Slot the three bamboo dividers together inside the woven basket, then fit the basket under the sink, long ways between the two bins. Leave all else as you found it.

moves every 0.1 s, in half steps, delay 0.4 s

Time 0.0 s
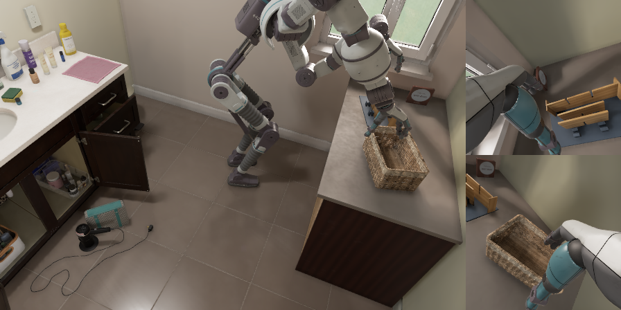C544 R673716517501600500600499508119t521486652i530630654m506630655e574575514 L716712648500600500400500493119t521514652i530370654m506370654e621743675

hold
B499499497
B495495489
B490489477
B485483465
B481479455
B477475446
B473471438
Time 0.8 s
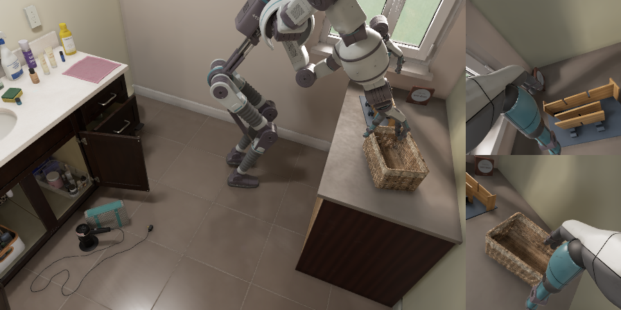C544 R668716512500600499600500504119t521486652i530630654m506630655e568575511 L714713641500600500400499496119t521514652i530370654m506370654e620743671

B470469431
B468467427
B466466424
B466465423
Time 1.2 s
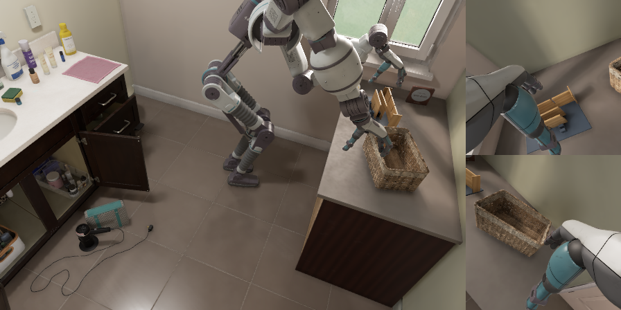C544 R639716487501600500600499491119t521486652i530630654m506630655e546575502 L703713609500600500400500509119t521514652i530370654m506370654e615743655

B466466423
B468467426
B470469430
B472471436
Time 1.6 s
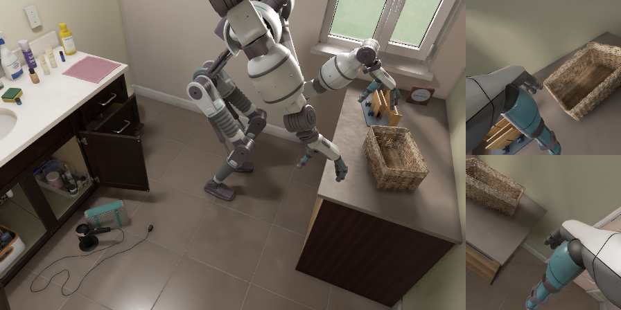C544 R586716455501600500595499470119t521486652i530630654m506630655e499575490 L674713561500600501405500531119t521514652i530370654m506370654e599743625

B475474444
B480478453
B485483463
B489488474
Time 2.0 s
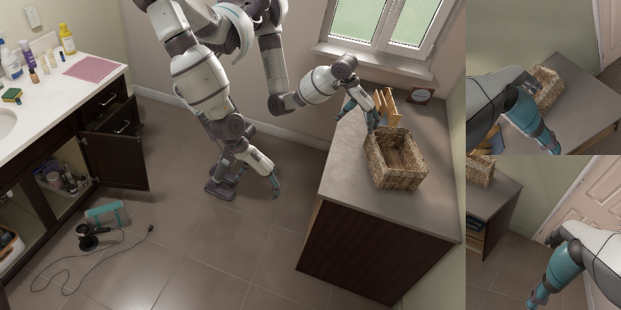C544 R521716435501600500586499448119t521486652i530630654m506630655e439576491 L632712517500600501415500552119t521514652i530370654m506370654e571743594

B494494485
hold
hold
hold
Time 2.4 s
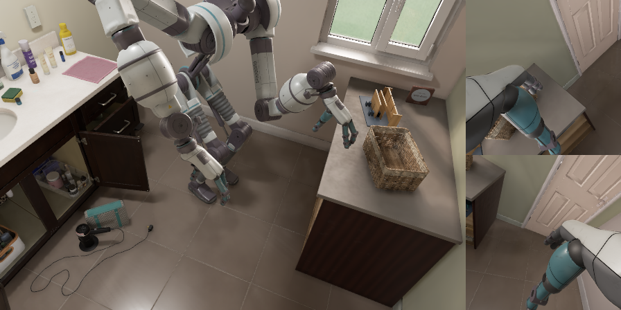C544 R490716431501600499579499439119t521486652i530630654m506630655e417576495 L609712501501600501421500561119t521514652i530370654m506370654e558743585

hold
hold
hold
hold
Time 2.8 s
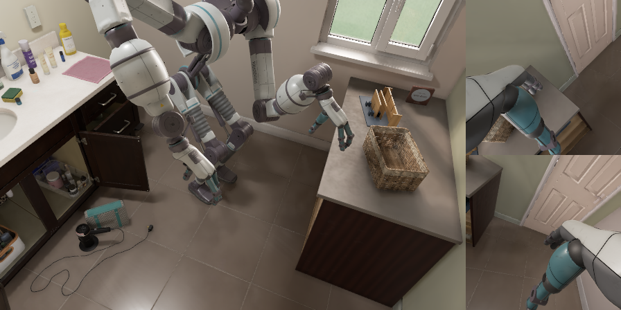C544 R487716431501600499578499438119t521486652i530630654m506630655e412575497 L607713499500600500422500562119t521514652i530370654m506370654e555743583

hold
L510500508t500499500i500501500m500501500e525504513
L521500521500498500500t500496501i500504501m500505500e557508529
L542502544500494500500t500493501i500507501m500508500e592512550
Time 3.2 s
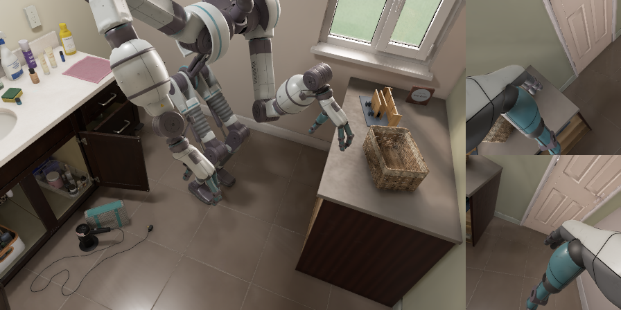C544 R486716431501600499578499438119t521486652i530630654m506630655e412575497 L606712499500600500422500563119t521514652i530370654m506370654e555743583

L561504561500492500500t500490501i500509501m500510500e615510569
L575504574500492502500t500489500i500510500m500511500e628504586
L580504580500492502500t500489500i500510500m500511500e606502585
L582504584500490502500t499490500i500510500m500511500e567506571
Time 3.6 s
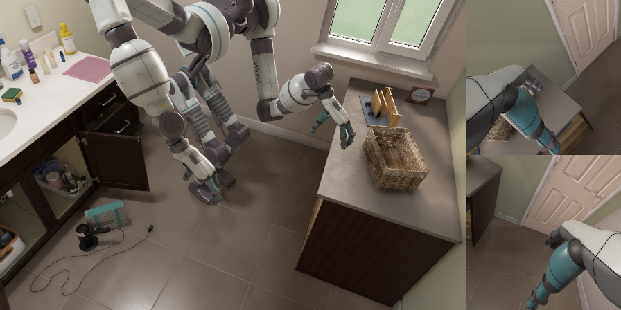C544 R486716431501600499578499438119t521486652i530630654m506630655e412575496 L611713503501600501421500561115t522510653i530375655m506375654e566745589

L580504584500490502500t500490500i500510500m500511500e549508564
L578504582500490500500t500489500i500511500m500511500e562500577
L580504582500490498500t500489500i500510500m500511500e589488600
L582504582500490500500t500490500i500510500m500510500e603474617
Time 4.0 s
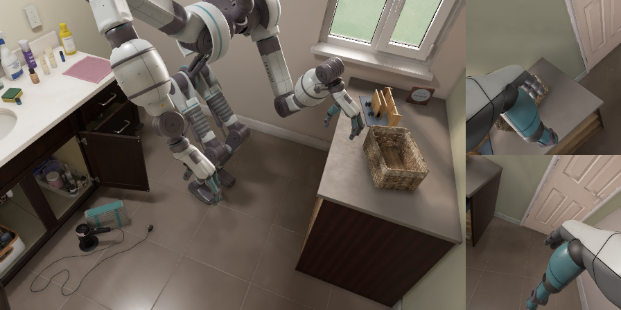C544 R486716431501600499578499438119t521486652i530630654m506630655e411575496 L625714518501600500418500557090t522497653i530387655m506387654e585745602

L582504582500490502500t500491500i500511500m500510500e585474612
L582502582500490500500t500491500i500511500m500511500e550484588
L578504580500490500500t500491500i500511500m500511500e525494571
L578504580500490500500t500491500i500506500m500511500
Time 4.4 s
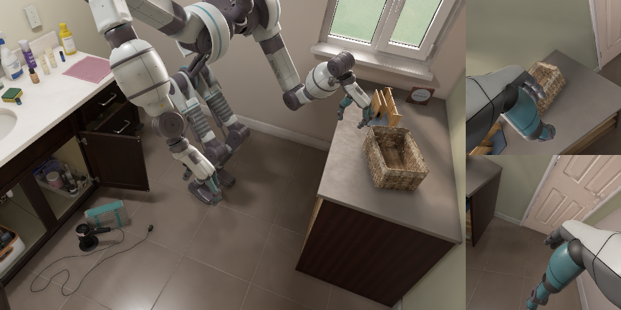C544 R486716431501600499578499438119t521486652i530630654m506630655e412575497 L644715537500600500413500550060t521483653i530402655m506403654e604744626

L580504582500492500500t500490500i500506500m500505500
L582504582500492500500t500499500m500501500
L580506582500490500500t501492498i500510498m500504499
L578506582500490498500t500499500i500502500m500502500
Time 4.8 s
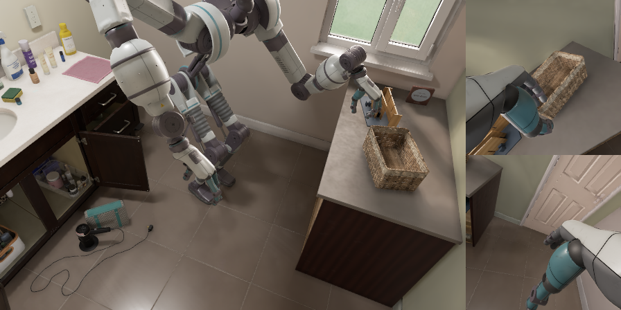C544 R486716431501600499578499438119t521486652i530630654m506630655e411575497 L661716554500600500410500543036t521472653i530415655m506416655e612741643

L580504582500490498500t500498500i500502500m500501500
L580504580502490498500t500490498i500505498m500503499
L580504580502490500500t500499500i500499500m500499500
L580504582500490500500
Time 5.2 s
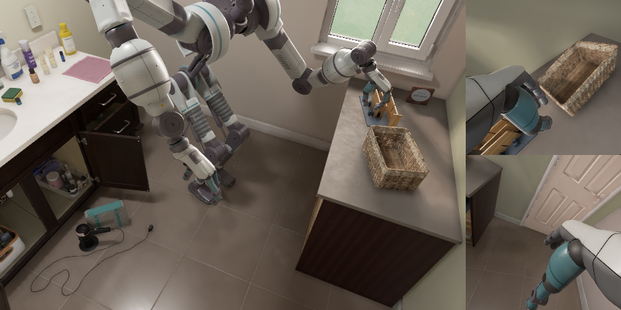C544 R486716431501600499578499438119t521486652i530630654m506630655e412575496 L676717570499600500408499538024t522465653i530422654m506420654e614740652

L580504582500490498500
L580504582500490498500
L580504582500490498500i500499500
L578506580500490498500
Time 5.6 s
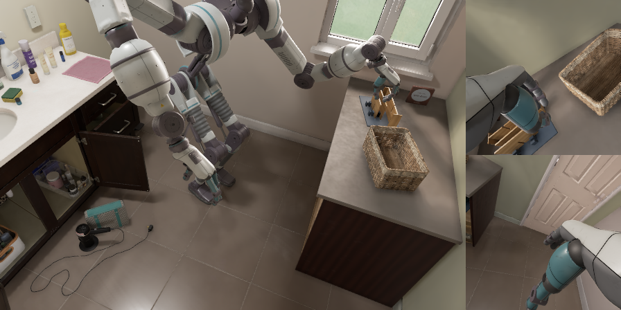C544 R486716431501600499578499438119t521486652i530630654m506630655e412575496 L694717587499600500405499531019t522461652i530423654m506421654e616738663

L580506580500490498500
L580512580500490498500
L576520578500490498500
L565540565500492498500
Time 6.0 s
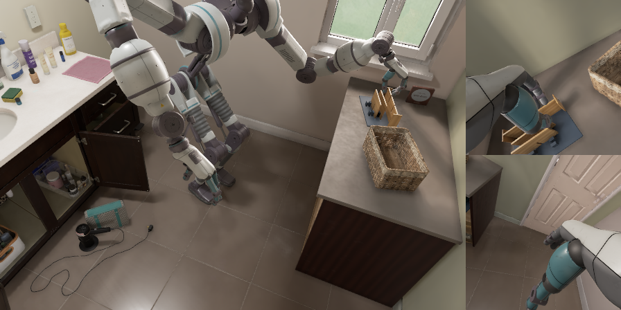C544 R486716431501600499578499438119t521486652i530630654m506630655e412575496 L713719607500600500403500524024t522464653i530420655m506419654e620733673

L552552550500494498500
L529552529
L512538511502498498500
L500520500
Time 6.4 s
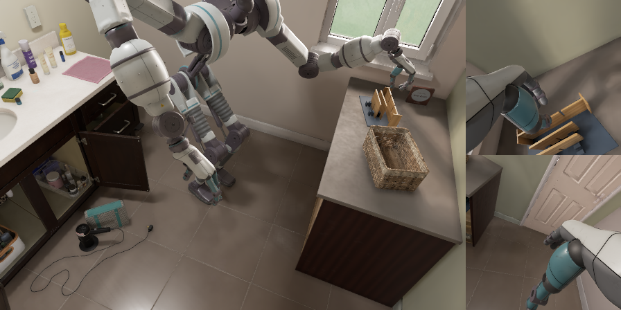C544 R486716431501600499578499438119t521486652i530630654m506630655e412575496 L727722622500600500402500517024t522464653i530420654m506419654e622730678

L498506498
hold
hold
L500512498t500499500i500501500m500501500
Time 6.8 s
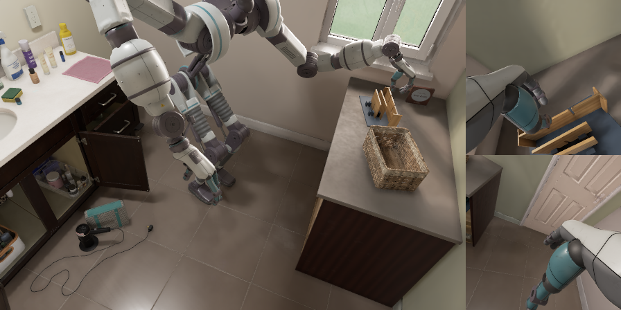C544 R486716431501600499578499438119t521486652i530630654m506630655e412575497 L733731627500600500401500515024t522464653i530420655m506419654e620731681

L502524498m500501500
L502542496t500495499i500504499m500502499
L502554496t500499500i500502500m500502500
L502560498t500497500i500502500m500501500
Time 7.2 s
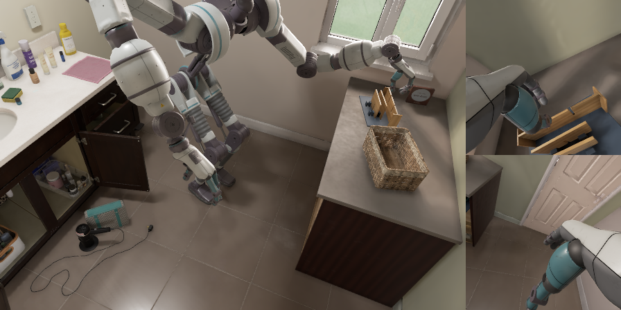C544 R486716431501600499578499438119t521486652i530630654m506630655e412575496 L733732627500600500401500515024t522464653i530420654m506420654e619731681

L500554500t500502501i500499501m500500501
L498542500t500498500i500502500m500503500
L498530500m500501500
L500514500t500493498i500506498m500503499
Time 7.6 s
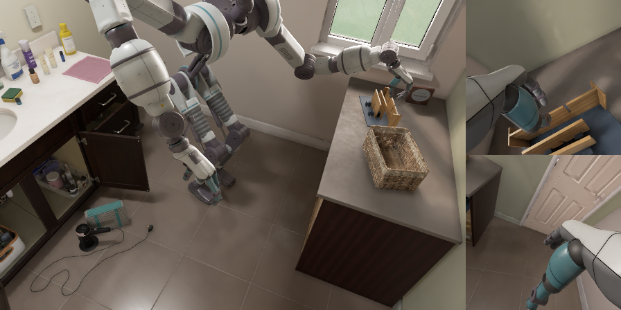C544 R486716431501600499578499438119t521486652i530630654m506630655e412575496 L733743626500600500401500515019t522461653i530423654m506422654e616735681

Lt500499500i500501500m500501500
Lt500498500i500501500m500501500
Lt499503501i500498501
Lt500499501i500502501m500503501
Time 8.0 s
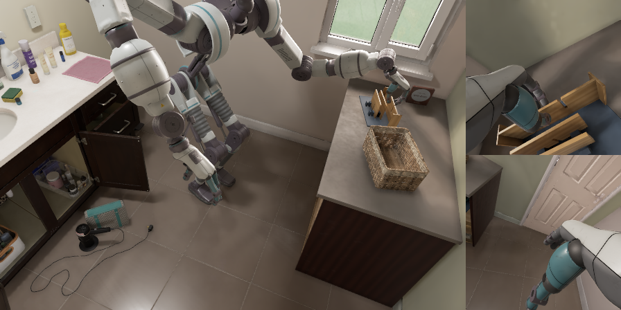C544 R486716431501600499578499438119t521486652i530630654m506630655e412575496 L733750627500600500401500515014t522459652i530425654m506423654e613737681

Lt500497500i500504500m500504500
Lt500496500i500505500m500505500
Lt500496500i500506500m500505500
Lt500497500i500505500m500505500
Lt500496500i500506500m500505500
Lt500498499i500503499m500501499
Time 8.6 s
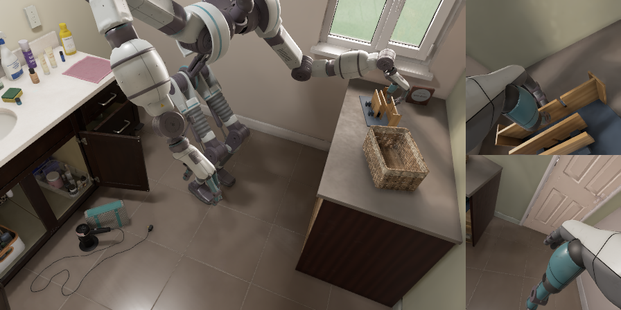C544 R486716431501600499578499438119t521486652i530630654m506630655e412575496 L733749627500600500401500515009t522457653i530428655m506427655e613737681

Lt501492498i500505498m500501499
Lt501487495i500508496m500503498
Lt501485495i500509496m500504498
Li499510496m500505498
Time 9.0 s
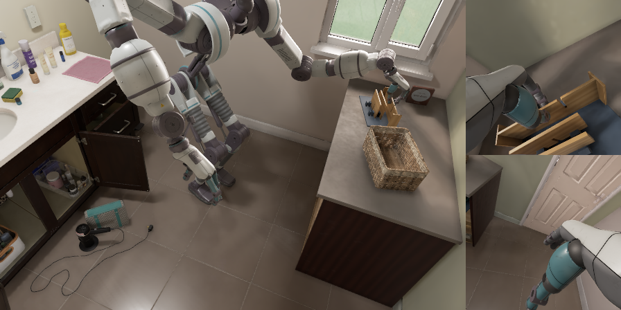C544 R486716431501600499578499438119t521486652i530630654m506630655e412575496 L733749627500600500401500515003t522455654i530432655m506432655e613737681

hold
hold
L500488500
L500470500
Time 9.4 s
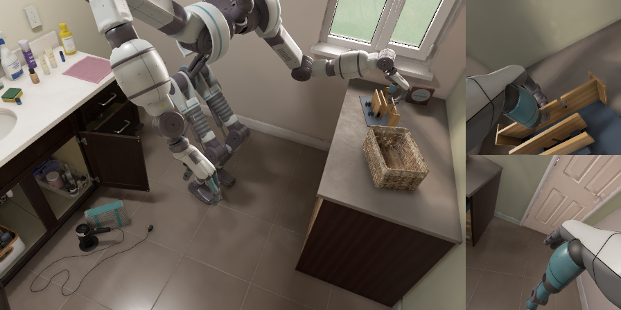C544 R486716431501600499578499438119t521486652i530630654m506630655e412575496 L733749627500600500401500515001t522454653i530433655m506432654e613737681

L500444500
L498422500
L500400500
L500392498
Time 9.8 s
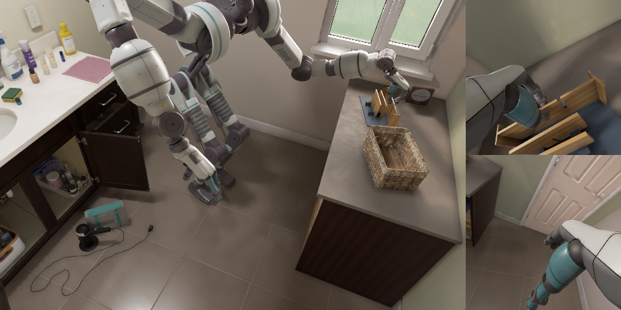C544 R486716431501600499578499438119t521486652i530630654m506630655e412575496 L733749627500600500401500515001t521454653i529433655m506432654e613737681

L495392486
L488404467
L479434437500498502500
L472466411500496502500
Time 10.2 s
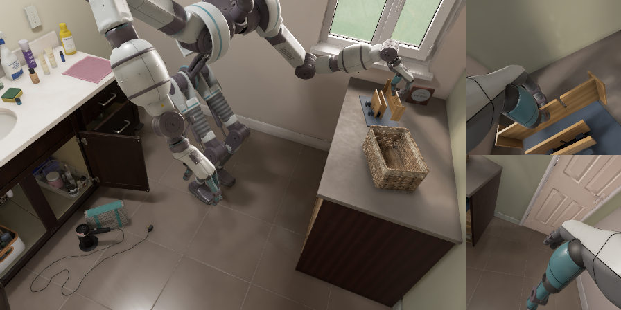C544 R486716431501600499578499438119t521486652i530630654m506630655e412575496 L733730627501600500401501515001t521454653i529433655m506432654e621730680

L467490394
L467498392500498500500
L465500394500498500500
L465498394500496500500
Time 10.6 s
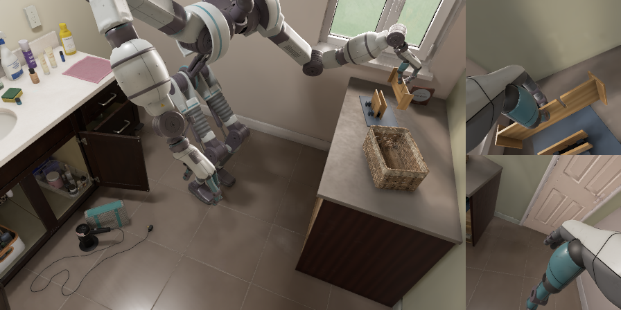C544 R486716431500600499578499438119t521486652i530630654m506630655e412575496 L730713617500600500401500514001t521454653i529433655m506432654e628725672

L465500394
L467500394498498500500
L467500394498498500500
L465500394500498500500
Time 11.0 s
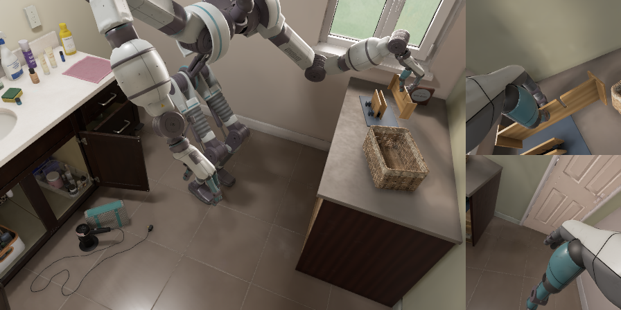C544 R486716431500600499578499438119t521486652i530630654m506630655e412575496 L723713594500600501401500512001t521454653i529433655m506432654e628726657

L465500394500498500500
L465498394500496500500
L465498394
L465500394500498500500
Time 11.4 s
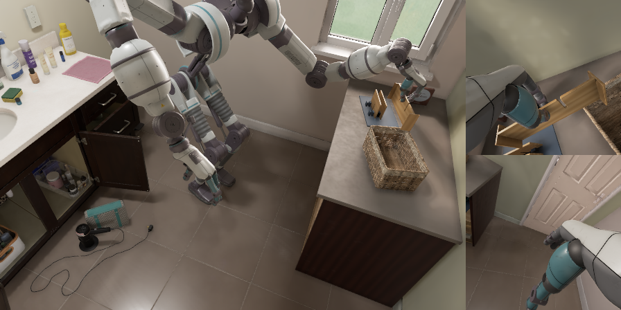C544 R486716431500600499578499438119t521486652i530630654m506630655e412575496 L715713572500600500401500510001t521454653i529433655m506432654e628726642

L467500394498498500500e491484430
L467500396498496500500
L468500404
L470502413500498498500e504472458
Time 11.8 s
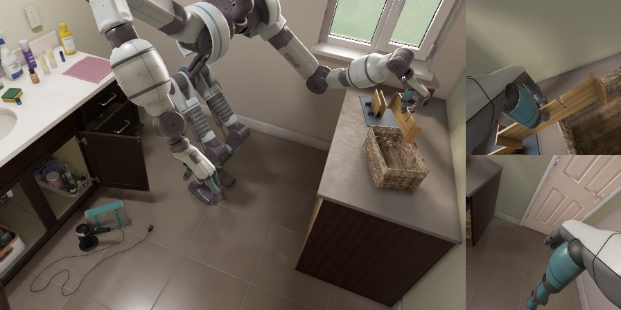C544 R486716431500600499578499438119t521486652i530630654m506630655e412575496 L708713549500600500400500508001t521454653i529433655m506432654e626724625

L479506439e511476482
L491510470e504490492
L496510490
hold
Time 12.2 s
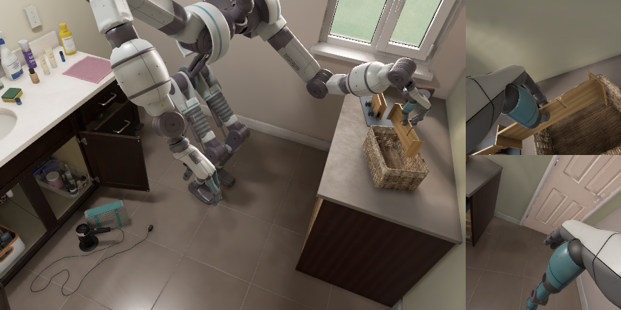C544 R486716431500600499578499438119t521486652i530630654m506630655e412575497 L701713528499600500400499506001t521454653i529433655m506432654e625719612

L500498500
hold
L500500500
L498508502500500498500
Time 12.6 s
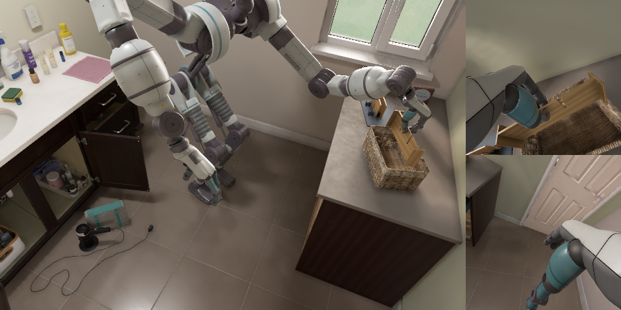C544 R486716431500600499578499438119t521486652i530630654m506630655e412575497 L699715521500600500400500505001t521454653i529433655m506432654e625718611

L494520502500500494500
L496544500
L498564500
L500578500
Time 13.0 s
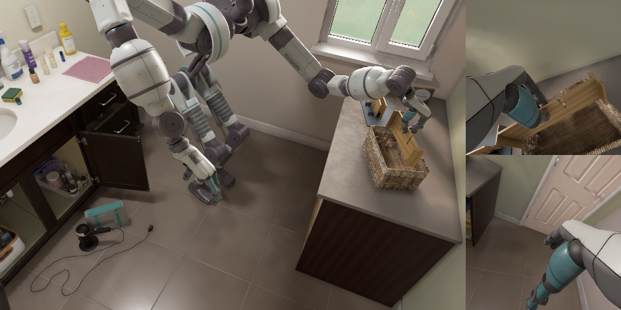C544 R486716431501600499578499438119t521486652i530630654m506630655e412575497 L699715521501600500400501505001t521454653i529433655m506432654e625718611

L500582500
L500580500e483528521
L498576500
L500562500
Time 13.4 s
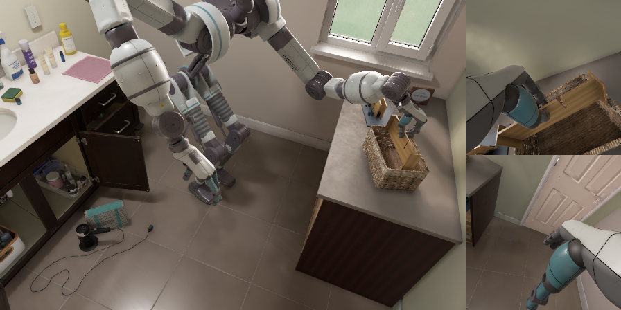C544 R486716431501600499578499438119t521486652i530630654m506630655e412575497 L698725521503600500400503505001t521454653i529433655m506432654e621724614

L500548500
L500532500
L498524500
L500510500
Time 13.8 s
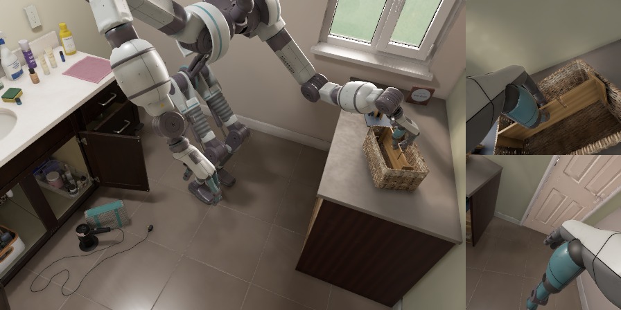C544 R486716431501600499578499438119t521486652i530630654m506630655e412575497 L698742521503600500400503505001t521454653i529433655m506432654e617730617

hold
hold
hold
Lt501493498i500505499m500503499
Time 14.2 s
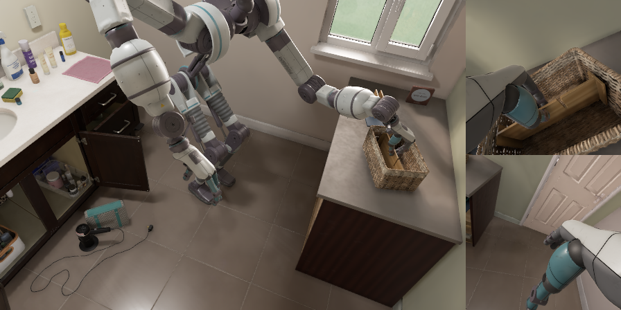C544 R486716431501600499578499438119t521486652i530630654m506630655e412575497 L698749521503600500400503505001t521454653i529433655m506432654e616732618

L500498500t499500500i500501500m500501500
L500496500t500501500i500499500m500499500
L500494500
L500484500t500500499i500499499m500498499
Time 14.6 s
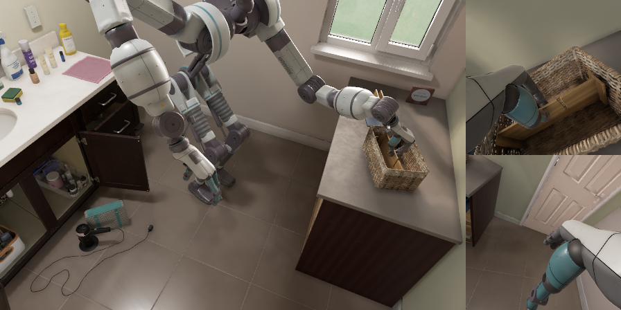C544 R486716431501600499578499438119t521486652i530630654m506630655e412575497 L698749521503600500400503505001t521454653i529433655m506432655e616732618

L500468500t500501500i500499500
L500440500t500505500i500495500m500495500
L500416504t500509500i500490500m500491500
L503406518i500490500m500491500e530468499
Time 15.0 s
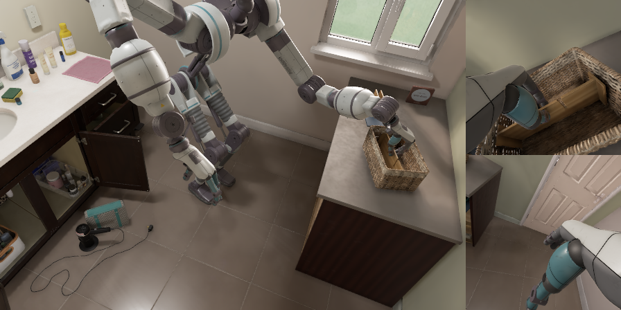C544 R486716431501600499578499438119t521486652i530630654m506630655e412575497 L698748521503600500400503505005t521456653i529431655m505431655e616732618

L508412538502502500500t500504500
L517442573
L521476599500502502500
L525498613
